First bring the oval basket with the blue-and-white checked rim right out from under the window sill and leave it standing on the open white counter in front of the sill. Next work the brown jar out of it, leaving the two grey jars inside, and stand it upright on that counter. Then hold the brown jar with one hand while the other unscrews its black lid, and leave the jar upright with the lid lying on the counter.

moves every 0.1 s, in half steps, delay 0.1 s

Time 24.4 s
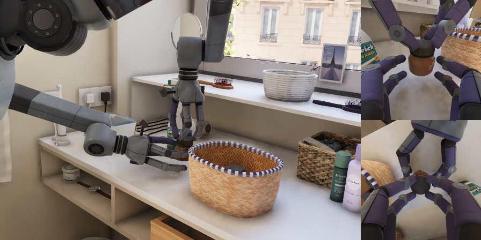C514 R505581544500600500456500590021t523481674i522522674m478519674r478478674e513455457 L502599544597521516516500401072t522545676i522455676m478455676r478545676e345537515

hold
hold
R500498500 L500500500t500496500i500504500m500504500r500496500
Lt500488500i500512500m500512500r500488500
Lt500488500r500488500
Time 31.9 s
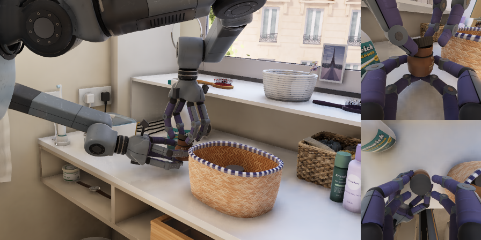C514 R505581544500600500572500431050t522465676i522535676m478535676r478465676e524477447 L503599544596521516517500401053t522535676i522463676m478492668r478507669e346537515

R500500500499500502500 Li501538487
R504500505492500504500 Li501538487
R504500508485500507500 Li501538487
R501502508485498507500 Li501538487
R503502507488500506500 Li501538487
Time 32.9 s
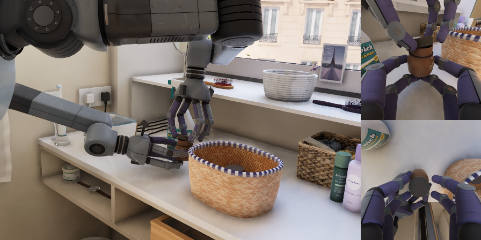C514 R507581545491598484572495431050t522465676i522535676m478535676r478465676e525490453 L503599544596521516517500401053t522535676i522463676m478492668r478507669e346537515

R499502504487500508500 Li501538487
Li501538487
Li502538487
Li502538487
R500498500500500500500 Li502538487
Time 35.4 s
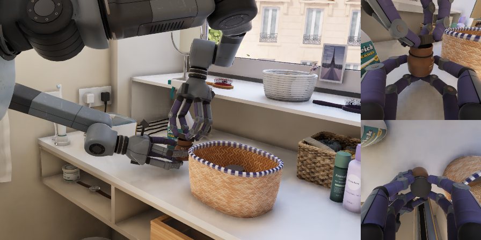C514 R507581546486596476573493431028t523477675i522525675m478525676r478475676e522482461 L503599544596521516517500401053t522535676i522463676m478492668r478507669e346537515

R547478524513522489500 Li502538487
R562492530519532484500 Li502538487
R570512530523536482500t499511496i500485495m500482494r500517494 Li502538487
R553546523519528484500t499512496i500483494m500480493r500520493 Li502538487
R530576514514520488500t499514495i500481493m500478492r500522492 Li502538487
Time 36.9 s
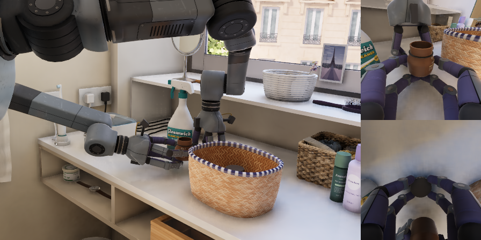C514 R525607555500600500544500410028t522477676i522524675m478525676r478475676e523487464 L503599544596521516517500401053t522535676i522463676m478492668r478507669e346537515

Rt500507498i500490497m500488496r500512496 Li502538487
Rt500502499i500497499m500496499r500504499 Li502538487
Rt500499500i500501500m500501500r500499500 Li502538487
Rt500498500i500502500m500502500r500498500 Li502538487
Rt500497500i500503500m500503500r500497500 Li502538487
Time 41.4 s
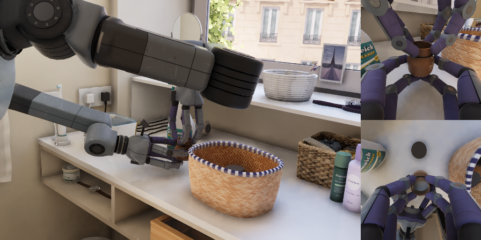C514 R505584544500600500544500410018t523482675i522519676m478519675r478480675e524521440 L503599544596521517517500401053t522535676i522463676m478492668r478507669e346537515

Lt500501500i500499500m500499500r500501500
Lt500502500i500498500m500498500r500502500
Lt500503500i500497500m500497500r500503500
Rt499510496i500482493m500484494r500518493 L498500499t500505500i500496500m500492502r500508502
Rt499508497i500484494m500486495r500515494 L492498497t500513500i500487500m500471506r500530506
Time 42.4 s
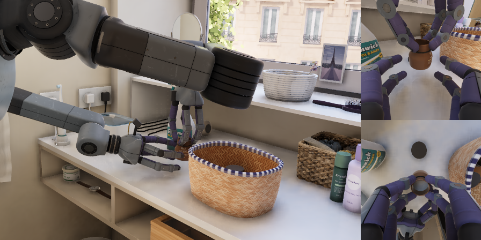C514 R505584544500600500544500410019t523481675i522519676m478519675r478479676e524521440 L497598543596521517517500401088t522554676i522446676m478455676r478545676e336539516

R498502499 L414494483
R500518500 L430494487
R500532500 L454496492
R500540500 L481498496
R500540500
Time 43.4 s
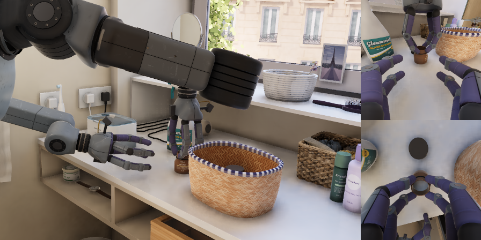C514 R505595544500600500544500410019t523481675i522519676m478519675r478480676e524521440 L475597539596521516517500401085t522552676i522448676m478449676r478551676e314541516

Rm501487495
Rt499506498i500490496m500491497r500511496
R500502500t500501499i500498499m500498499r500503499
Rt500499500i500501500m500501500r500499500
Rt500498500i500502500m500502500r500498500
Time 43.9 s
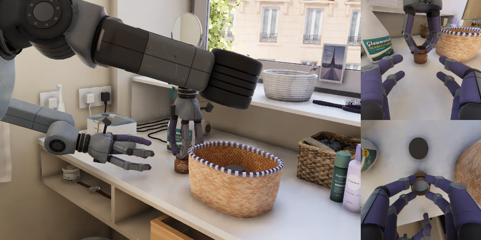C514 R505595544500600500544500410020t523480675i522519676m478520675r478479676e524521440 L475597539596521516517500401085t522552676i522448676m478449676r478551676e314541516

R498500499t500497500i500503500m500503500r500497500
Rt500495500i500507500m500506500r500495500
R500494500t499484500i500516500m500515500r500485500
R500482500t499477500i500522500m500522500r500478500
R498470499t499480500i500520500m500521500r500480500
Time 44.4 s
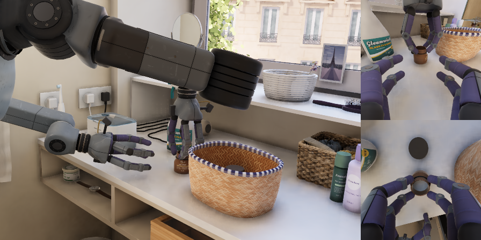C514 R505595544500600500544500410030t523475675i522525676m478524675r478474676e524521440 L475597539596521516517500401085t522552676i522448676m478449676r478551676e314541516

R498458499
R498444496t500496501
R493428490
R488422482
R485426477
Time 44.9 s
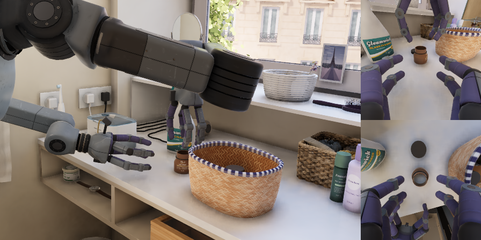C514 R505584543500600500544500410075t522452676i522547676m478547675r478453676e524522439 L475597539596521516517500401085t522552676i522448676m478449676r478551676e314541516

R485436477
R488452482
R493468490
R496484495
hold
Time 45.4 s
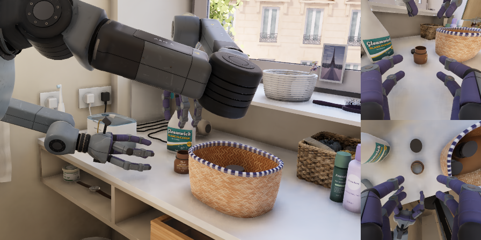C514 R501566538500600500544501410075t522452676i522547676m478547675r478452676e523524437 L475597539596521516517500401085t522552676i522448676m478449676r478551676e314541516

hold
hold
hold
hold
hold
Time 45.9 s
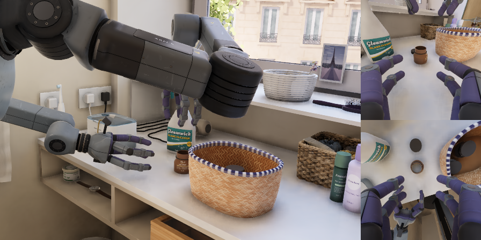C514 R501565538500600500544500410075t522452676i522547676m478547675r478452676e523524437 L475597539596521516517500401085t522552676i522448676m478449676r478551676e314541516

hold
hold
hold
hold
hold
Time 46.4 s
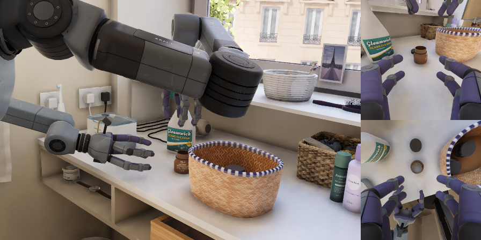C514 R501565538500600500544500410075t522452676i522547676m478547675r478452676e523524437 L475597539596521516517500401085t522552676i522448676m478449676r478551676e314541516

hold
hold
hold
hold
hold
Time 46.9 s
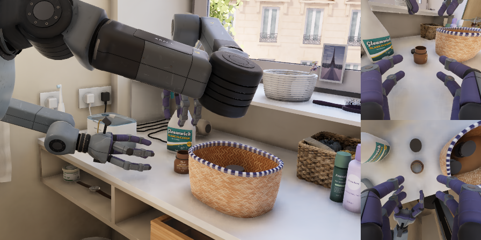C514 R501565538500600500544500410075t522452676i522547676m478547675r478452676e523524437 L475597539596521516517500401085t522552676i522448676m478449676r478551676e314541516

hold
hold
hold
hold
hold
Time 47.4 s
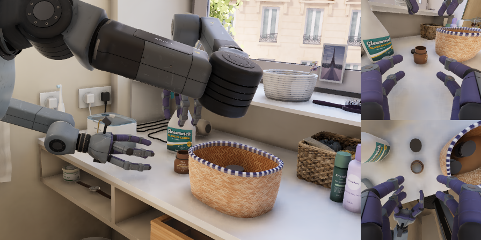C514 R501565538500600500544500410075t522452676i522547676m478547675r478452676e523524437 L475597539596521516517500401085t522552676i522448676m478449676r478551676e314541516

done
